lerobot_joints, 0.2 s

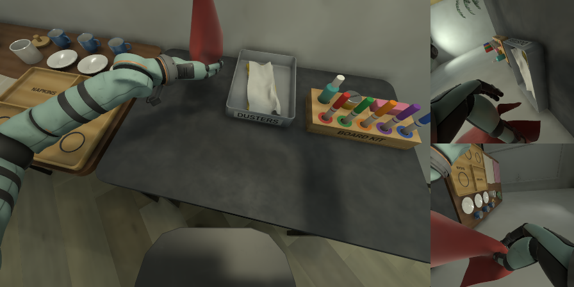R joints 116 42 -70 76 98 -60 -6, 666 23 337, 64 -7 -76, 22 97 10, 0, tips 14 37 102, 18 47 104, 3 49 104. L joints 62 50 -46 109 57 -31 -43, 604 33 147, 89 -25 -38, 23 97 -10, 76, tips 13 5 105, 18 -84 106, 4 -83 105. Torso joints 170. Base. Head 0 49. Camera 183 1 466, 48 0 -88, 0 -100 0
{"right_j1.pos": 116.2, "right_j2.pos": 42.4, "right_j3.pos": -70.3, "right_j4.pos": 75.6, "right_j5.pos": 98.1, "right_j6.pos": -59.6, "right_j7.pos": -5.7, "right_grip.pos": 0, "right_thumb_x.pos": 14.2, "right_thumb_y.pos": 36.8, "right_thumb_z.pos": 102.5, "right_index_x.pos": 17.6, "right_index_y.pos": 47.3, "right_index_z.pos": 104.3, "right_middle_x.pos": 3.1, "right_middle_y.pos": 48.9, "right_middle_z.pos": 104.1, "left_j1.pos": 61.5, "left_j2.pos": 49.9, "left_j3.pos": -45.8, "left_j4.pos": 109.3, "left_j5.pos": 57.3, "left_j6.pos": -31.2, "left_j7.pos": -42.9, "left_grip.pos": 94, "left_thumb_x.pos": 12.8, "left_thumb_y.pos": 5.0, "left_thumb_z.pos": 104.7, "left_index_x.pos": 17.5, "left_index_y.pos": -83.6, "left_index_z.pos": 105.5, "left_middle_x.pos": 3.6, "left_middle_y.pos": -83.4, "left_middle_z.pos": 105.3, "t1.pos": 170.4, "forward.pos": 0.0, "left.pos": 0.0, "turn_left.pos": 0.0, "pan.pos": 0.1, "tilt.pos": 48.7}

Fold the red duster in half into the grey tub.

{"right_j1.pos": 117.3, "right_j2.pos": 42.0, "right_j3.pos": -69.6, "right_j4.pos": 73.8, "right_j5.pos": 99.9, "right_j6.pos": -61.0, "right_j7.pos": -6.8, "right_grip.pos": 0, "right_thumb_x.pos": 14.8, "right_thumb_y.pos": 46.5, "right_thumb_z.pos": 98.5, "right_index_x.pos": 17.1, "right_index_y.pos": 39.3, "right_index_z.pos": 101.1, "right_middle_x.pos": 3.5, "right_middle_y.pos": 45.9, "right_middle_z.pos": 103.3, "left_j1.pos": 61.6, "left_j2.pos": 49.9, "left_j3.pos": -45.8, "left_j4.pos": 109.3, "left_j5.pos": 57.3, "left_j6.pos": -31.2, "left_j7.pos": -42.9, "left_grip.pos": 94, "left_thumb_x.pos": 12.9, "left_thumb_y.pos": 4.7, "left_thumb_z.pos": 104.5, "left_index_x.pos": 17.5, "left_index_y.pos": -83.8, "left_index_z.pos": 105.5, "left_middle_x.pos": 3.3, "left_middle_y.pos": -83.7, "left_middle_z.pos": 105.3, "t1.pos": 170.4, "forward.pos": 0.0, "left.pos": 0.1, "turn_left.pos": 0.0, "pan.pos": 0.2, "tilt.pos": 48.8}
